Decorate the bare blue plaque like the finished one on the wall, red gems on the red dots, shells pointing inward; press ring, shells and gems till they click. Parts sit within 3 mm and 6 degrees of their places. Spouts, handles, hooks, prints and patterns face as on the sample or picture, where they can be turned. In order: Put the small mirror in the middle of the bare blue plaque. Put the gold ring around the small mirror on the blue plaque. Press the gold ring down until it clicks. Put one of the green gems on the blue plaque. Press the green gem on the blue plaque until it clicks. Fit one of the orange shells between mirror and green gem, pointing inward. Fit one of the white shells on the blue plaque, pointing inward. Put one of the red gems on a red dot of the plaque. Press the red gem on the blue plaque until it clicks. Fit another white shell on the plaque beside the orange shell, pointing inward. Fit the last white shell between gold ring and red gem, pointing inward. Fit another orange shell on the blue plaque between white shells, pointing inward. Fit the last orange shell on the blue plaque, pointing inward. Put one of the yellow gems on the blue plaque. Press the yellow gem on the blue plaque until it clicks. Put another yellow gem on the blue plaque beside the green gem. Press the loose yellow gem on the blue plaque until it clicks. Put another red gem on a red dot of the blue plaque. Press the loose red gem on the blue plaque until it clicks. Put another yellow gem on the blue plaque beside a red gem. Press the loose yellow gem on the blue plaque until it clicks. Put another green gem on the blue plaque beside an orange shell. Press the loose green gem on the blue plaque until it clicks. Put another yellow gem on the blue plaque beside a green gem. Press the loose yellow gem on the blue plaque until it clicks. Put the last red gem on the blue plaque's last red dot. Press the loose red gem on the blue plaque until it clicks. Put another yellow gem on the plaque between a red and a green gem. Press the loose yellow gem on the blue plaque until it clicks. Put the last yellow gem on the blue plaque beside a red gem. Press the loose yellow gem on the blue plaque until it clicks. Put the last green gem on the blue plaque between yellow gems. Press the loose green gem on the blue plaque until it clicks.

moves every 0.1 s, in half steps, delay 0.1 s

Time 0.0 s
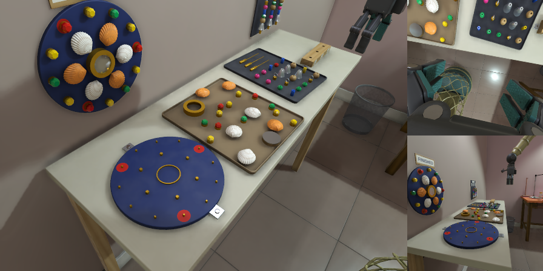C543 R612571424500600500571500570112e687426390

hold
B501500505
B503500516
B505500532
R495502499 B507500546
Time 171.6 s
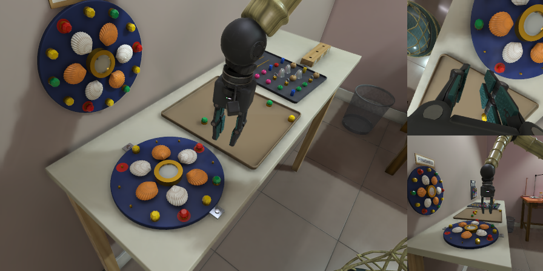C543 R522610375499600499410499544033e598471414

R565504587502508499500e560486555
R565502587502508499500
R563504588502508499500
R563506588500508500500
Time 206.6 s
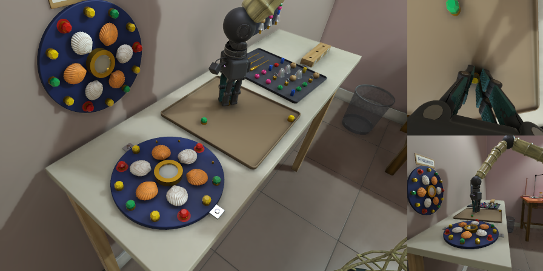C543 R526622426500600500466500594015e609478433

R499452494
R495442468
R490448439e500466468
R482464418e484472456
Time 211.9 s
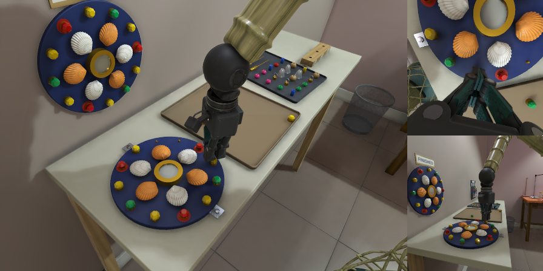C543 R513617361500600500466500594000e586470392

R499514498
R500534500
R502552499
R502556499
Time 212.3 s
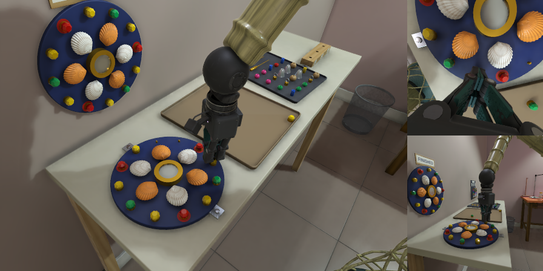C543 R513619361499600500466500594000e585471391

R501554502
R501526502
R501498502
R503492501e507494508
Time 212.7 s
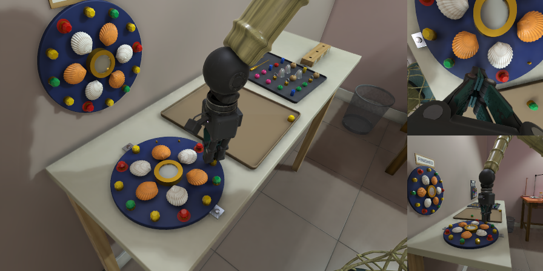C543 R513619361500600500466500594000e585471391

R502492499
hold
hold
R507484508500508500500
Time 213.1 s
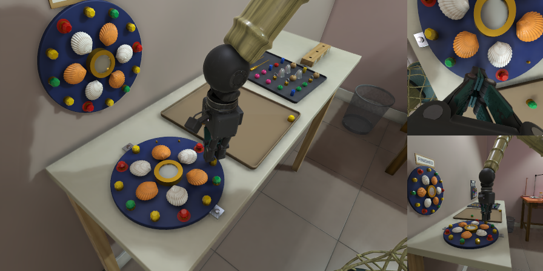C543 R513618361500600500466500594000e585470392

R520466518500518500500
R542464536500524500500
R562474554500528500530
R572484564500530500500
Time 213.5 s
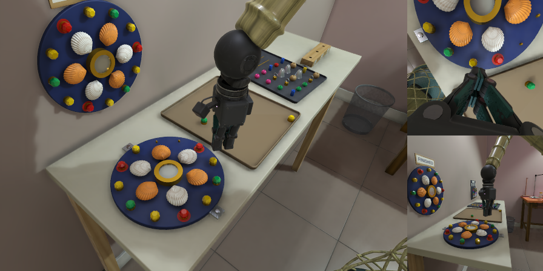C543 R519612366500600500480500598000e590464393

R577490568499530498500e549462529
R577492568499530498500e548466530
R577494568502532499500e546468524
R577500568502532499500e543472519
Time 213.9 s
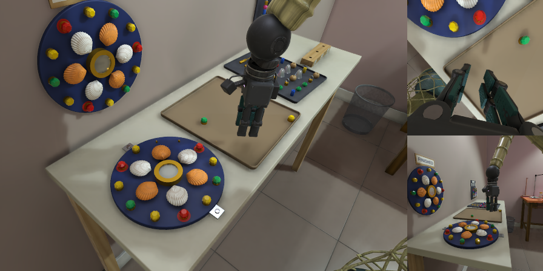C543 R536610381499600499503501600030e602455398

R577502568501530497500
R577504568501530497500
R577506568500530500500
R576510567500530500500
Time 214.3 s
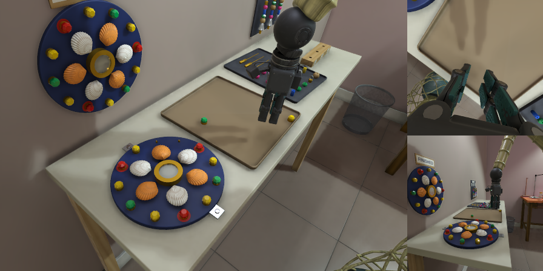C543 R553611396500600500527500596030e611449403

R575514565502530499500
R563518556502530499500
R548522542502530499500
R529522525501526497500
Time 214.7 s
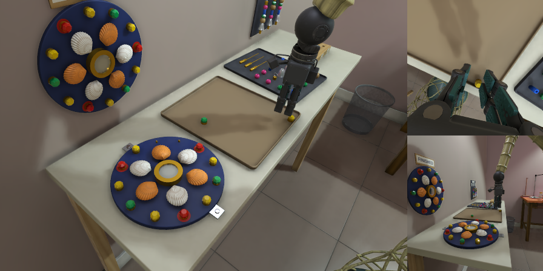C543 R568614409499600499548501588030e617447407

R513518511501520497500
R503510505
hold
hold
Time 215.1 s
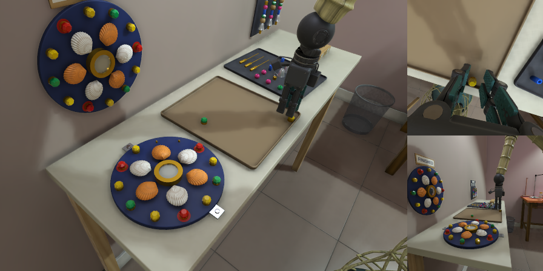C543 R571617412500600500558500581030e615448407

hold
R499518498500500500494
R499534498
R499528498
R497512499
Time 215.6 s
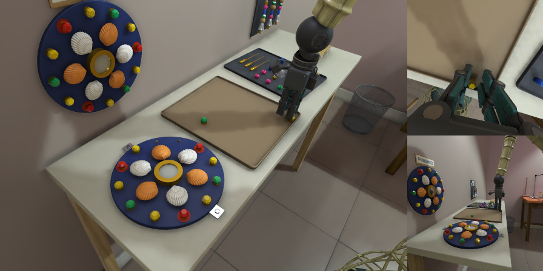C543 R571621412500600500558500581024e612451407

hold
hold
R502500499500500500476
hold
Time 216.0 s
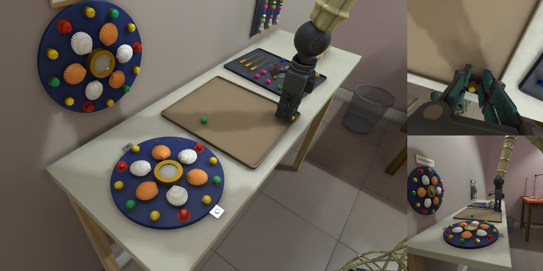C543 R571622412500600500558500581024e611452407

hold
hold
R500494500
R500472500e524482505
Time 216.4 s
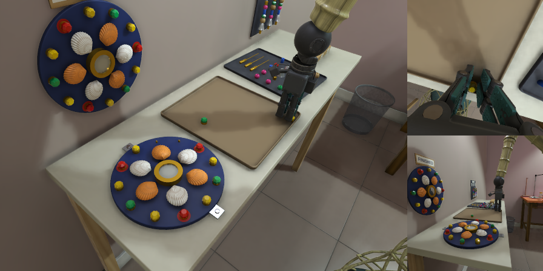C543 R571623412500600500558500581018e611452407

R495450499e540468502
R470444488e530472492
R439454475e508486486
R417470470e484500481
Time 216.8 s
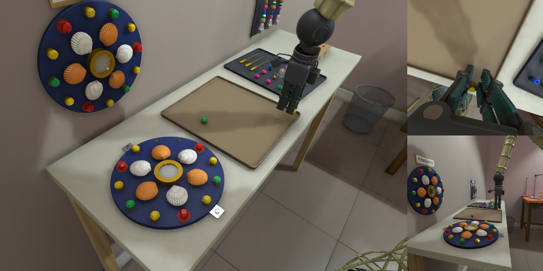C543 R568614411500600500558500581018e617447406

R409482468e470512481
R408488466e463518480
R405490465e461520481
R405494465e458524480
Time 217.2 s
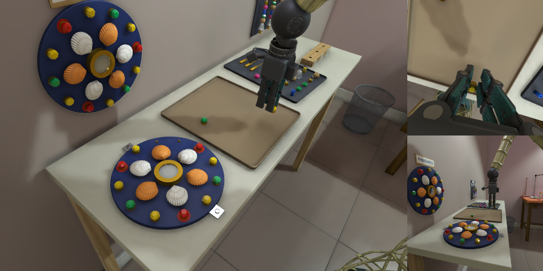C543 R549609404501600500558500581018e611449402

R405496465e457528479
R408498466e455530478
R408500466e455532478
R407502464e454536476
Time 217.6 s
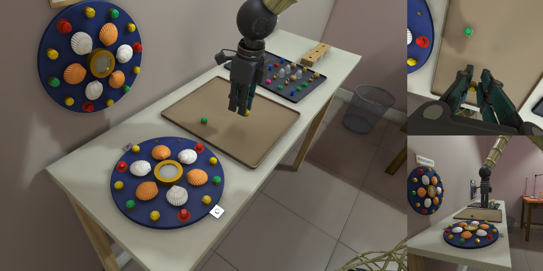C543 R529607397501600500558500581018e601455397

R405504465e454540476
R405506465e453542475
R408508466e453546475
R408512466e452552473
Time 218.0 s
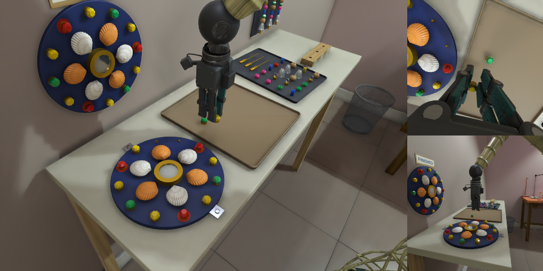C543 R508608389501600500558500581018e590464392

R412518468e453556475
R428524473e457552479
R449528481e468544484
R475528489e480530493
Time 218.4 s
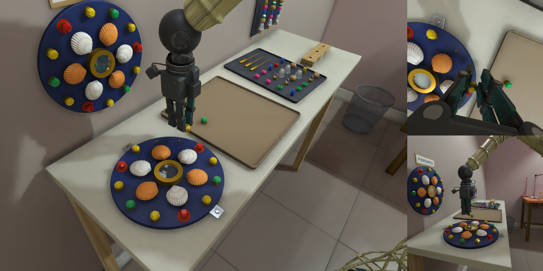C543 R489612383501600500558500581018e579476386

R494524497
R501518502
R501512502
hold
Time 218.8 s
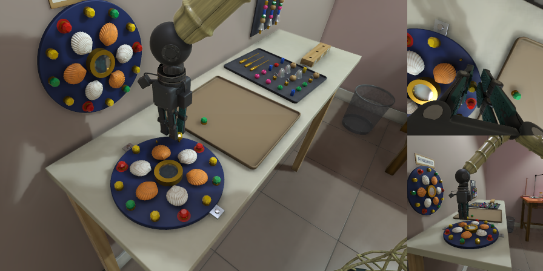C543 R486617381500600500558500581018e576481385

R502502499
hold
hold
R498500501
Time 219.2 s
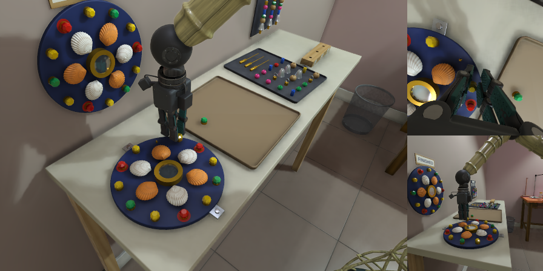C543 R486618381500600500558500581018e576482385

R498504501
R500510500
R502514499
R502510499
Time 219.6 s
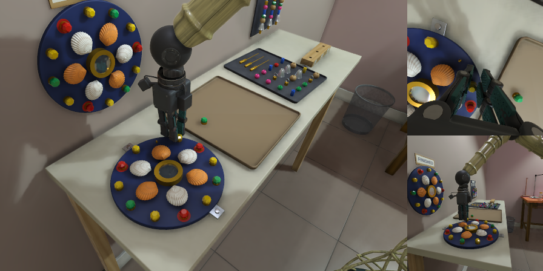C543 R486619382500600500558500581018e575483385

hold
hold
R500500500500500500510
R500500500500500500505
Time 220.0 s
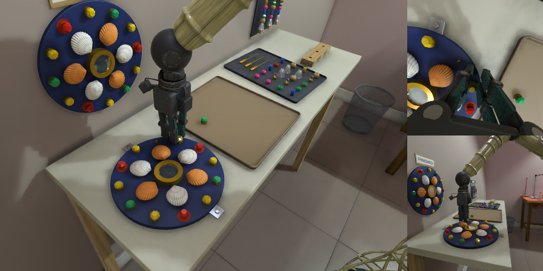C543 R486620382500600500558500581018e575483385

hold
hold
hold
R500488500
